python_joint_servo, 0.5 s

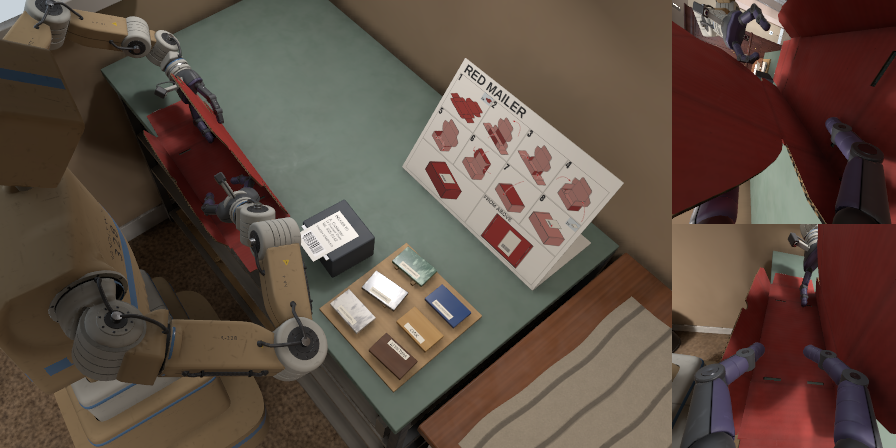R joints 65 29 -70 112 -47 -6 150, 352 47 857, 4 85 -53, 99 4 13, 45, tips 0 -31 146, 0 31 146. L joints 78 61 -106 78 -11 60 71, 433 252 827, 8 -95 -30, -35 25 -90, 64, tips 0 58 148, 0 -22 150. Torso joints 387. Base. Camera 127 -764 1985, 29 45 -84, 84 -54 0
right.servo_j([1.135, 0.503, -1.216, 1.962, -0.818, -0.112, 2.625])
right.gripper.move(0.045)
right.move_thumb(0.000, -0.031, 0.146)
right.move_index(0.000, 0.031, 0.146)
left.servo_j([1.362, 1.063, -1.851, 1.366, -0.185, 1.054, 1.245])
left.gripper.move(0.064)
left.move_thumb(0.000, 0.058, 0.148)
left.move_index(0.000, -0.022, 0.150)
torso.move(0.387)
base.move(0.000, 0.000, 0.000)

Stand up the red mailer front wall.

right.servo_j([1.021, 0.796, -1.192, 1.949, -0.755, 0.162, 2.532])
right.move_index(0.000, 0.031, 0.147)
left.servo_j([1.354, 1.060, -1.855, 1.361, -0.187, 1.051, 1.246])
left.gripper.move(0.091)
left.move_thumb(0.000, 0.087, 0.136)
left.move_index(0.000, -0.021, 0.149)
